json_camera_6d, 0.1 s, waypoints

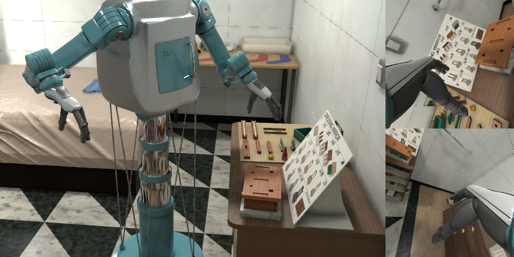R -351 11 1293, -1 92 38, 77 25 -58, 96, tips 15 -12 123, 21 106 124, 4 106 125. L 274 -56 1712, 14 86 49, -78 -21 59, 96, tips 15 15 122, 21 -108 123, 4 -109 125. Base. Camera 832, 1 -93 -38
{"right": {"position": [-0.351, 0.011, 1.293], "rotation": [0.634, -0.288, 0.718, 0.773, 0.253, -0.581], "gripper": 0.096, "thumb": [0.015, -0.012, 0.123], "index": [0.021, 0.106, 0.124], "middle": [0.004, 0.106, 0.125]}, "left": {"position": [0.274, -0.056, 1.712], "rotation": [-0.606, 0.469, -0.642, -0.782, -0.208, 0.587], "gripper": 0.096, "thumb": [0.015, 0.015, 0.122], "index": [0.021, -0.108, 0.123], "middle": [0.004, -0.109, 0.125]}, "base": [0.000, 0.000, 0.000]}

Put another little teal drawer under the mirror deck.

{"right": {"position": [-0.351, 0.011, 1.293], "rotation": [0.628, -0.292, 0.721, 0.778, 0.252, -0.575], "gripper": 0.096, "thumb": [0.015, -0.012, 0.123], "index": [0.021, 0.106, 0.124], "middle": [0.004, 0.106, 0.125]}, "left": {"position": [0.287, -0.056, 1.726], "rotation": [-0.622, 0.465, -0.630, -0.769, -0.214, 0.602], "gripper": 0.096, "thumb": [0.015, 0.014, 0.123], "index": [0.021, -0.108, 0.123], "middle": [0.004, -0.109, 0.125]}, "base": [0.000, 0.000, 0.000]}
